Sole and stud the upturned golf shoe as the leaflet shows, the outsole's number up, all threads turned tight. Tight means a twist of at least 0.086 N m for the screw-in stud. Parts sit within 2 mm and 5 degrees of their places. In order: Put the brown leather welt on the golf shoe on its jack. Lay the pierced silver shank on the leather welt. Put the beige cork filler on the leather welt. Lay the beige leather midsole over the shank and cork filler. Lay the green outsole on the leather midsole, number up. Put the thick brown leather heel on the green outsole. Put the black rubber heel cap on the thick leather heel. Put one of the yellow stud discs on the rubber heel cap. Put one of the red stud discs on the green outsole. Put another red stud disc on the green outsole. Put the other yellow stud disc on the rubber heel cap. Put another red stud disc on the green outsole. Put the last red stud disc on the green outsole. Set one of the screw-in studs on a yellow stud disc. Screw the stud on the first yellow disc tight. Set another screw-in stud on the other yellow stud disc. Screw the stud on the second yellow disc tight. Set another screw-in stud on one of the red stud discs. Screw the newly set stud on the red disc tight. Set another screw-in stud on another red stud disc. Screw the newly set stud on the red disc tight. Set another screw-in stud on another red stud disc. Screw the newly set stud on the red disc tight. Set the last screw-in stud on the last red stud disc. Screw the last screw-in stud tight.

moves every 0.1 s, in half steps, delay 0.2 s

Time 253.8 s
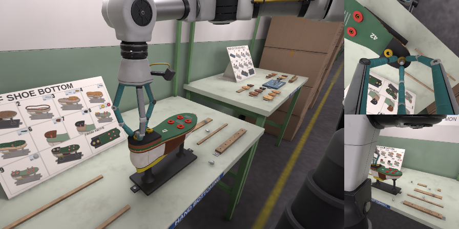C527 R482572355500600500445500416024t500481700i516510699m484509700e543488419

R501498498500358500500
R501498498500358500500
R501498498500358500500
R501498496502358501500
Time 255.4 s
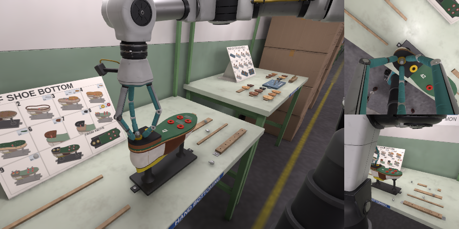C527 R482572355500600500545500589024t500481700i516510699m484509700e543488419

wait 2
R501500496t500503500i498498500m503498500
Rt500505500i496497500m505497500
Rt500505500m505497500
Rt500505500i496498500m505497500
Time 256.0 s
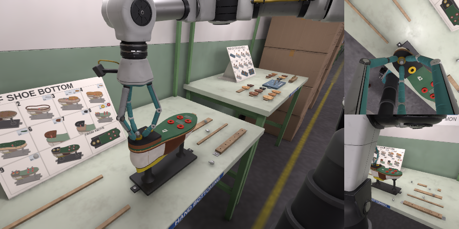C527 R482572355500600500543500590021t500483700i515509699m486508700e543488419

Rt500505500i496498500m505497500
Rt500501500i499500500m502499499
Rt500506498i492495497m509495496
Rt500512495i484491493m517490492
Rt500517493i479488490m522487490
hold
Rt500515494m522487490
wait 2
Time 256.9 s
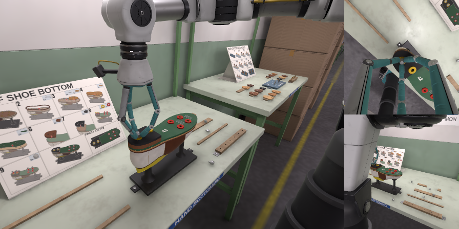C527 R482572355500600500543500590010t500489699i511506699m490506700e543488419

R501496498500524500500
R501496498500550500500
R501498498499570502500
R501498498501576503500
R499496497501576503500i478492491m520483489
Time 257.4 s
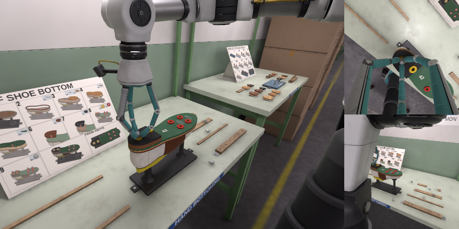C527 R482572355501600500552500585011t500489699i511505699m491507700e543488419

R498496499502576501500i476494491m518481490
R498498499500576500500i475496491m514483492
R499496502500574500500i474498491m513481492
R500496500500552500500i474499491m513479491
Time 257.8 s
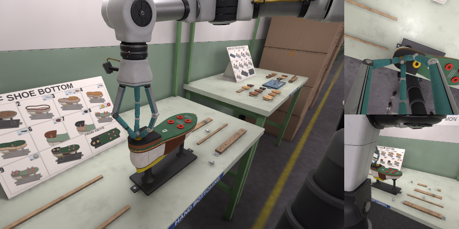C527 R482572354500600500584500555010t500489699i514502699m495509699e543488419

Ri473501491m513477491
hold
Ri472502491m511475491
R503498499
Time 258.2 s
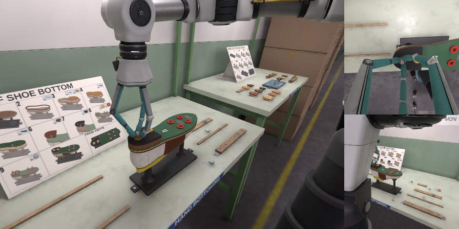C527 R482572354500600500597500524010t500489698i513501699m495510699e543489419

Rt500511496i482496493m512487493
Rt500504499i493501498m503493498
Rt500499500i500501500m499500500
Rt500499500i501502500m498500500
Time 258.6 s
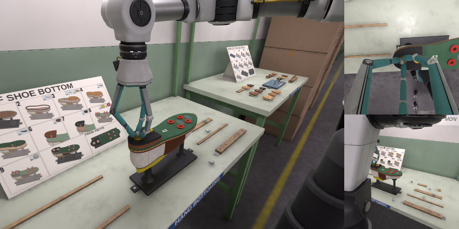C527 R482572354500600500597500524011t500489699i513501699m495510699e543489419

Rt500498500i501502500m498500500
Rt500498500i502502500m498501500
Rt500496500i503503500m494502500
Rt500495500i502504500m493500500
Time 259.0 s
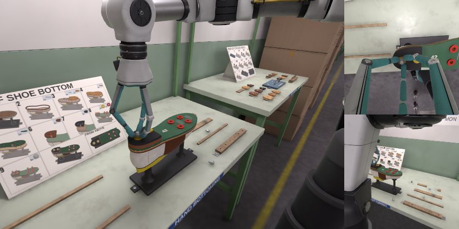C527 R482572355500600500597500524016t500486699i515503699m492511699e543488419

Rt500497500i501504500m494499500
Ri500504500m496498500
R501494496t500497500i502504500m496500500
R503474499t500493500i505505500m493502500
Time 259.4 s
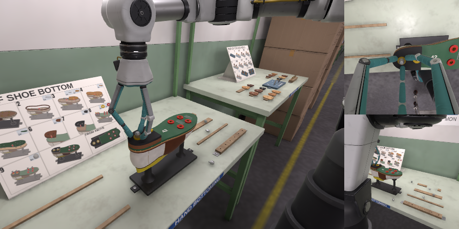C527 R482572355500600500597500524024t500482699i517508699m485511699e543488419

R510454501500498500500
R538446512500484500500
R572452525500466500500
R599468539500444500500e543472581
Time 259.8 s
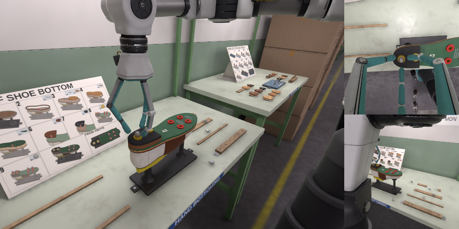C527 R482567355500600500597500524037t500475699i521512699m479512699e543487419

R612480545500428500500e554480591
R612492545501418498500
R607498541501416498500
R599502539501416498500
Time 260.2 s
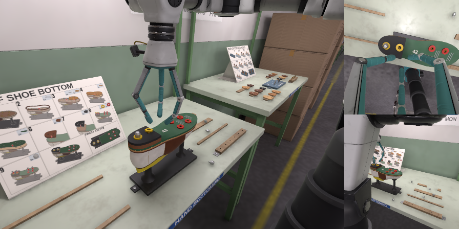C527 R501562363499600500580501560038t500475699i522513699m478513699e552481436

R593506537501416498500
R589510535501416498500
R588516533501416498500
R584522532501414498500
